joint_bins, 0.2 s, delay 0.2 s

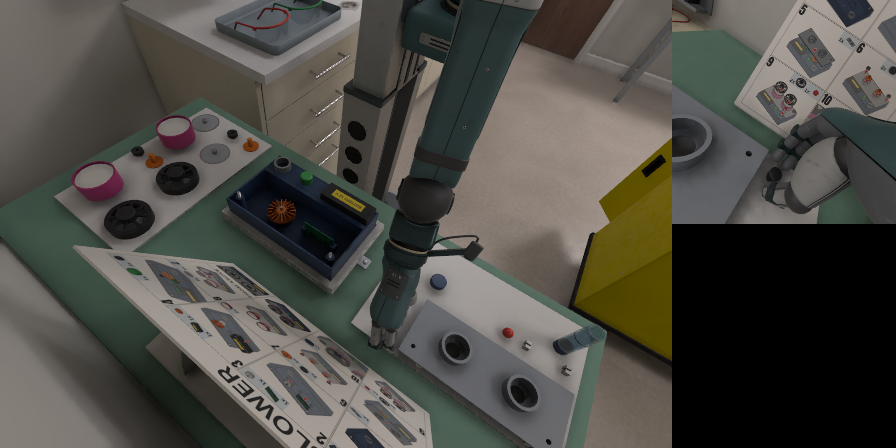R joints 74 60 97 -16 20, 256 -581 25, 22 0 -98, 0 -100 0, 25, tips 15 27 124, 24 67 125, 6 67 125. Torso joints 738. Base. Camera 244 -793 563, -29 50 -81, 82 57 6

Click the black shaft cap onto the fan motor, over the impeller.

128 128 128 128 128 45 128 131 128 128 124 128 128 124 128 128 128 128 128
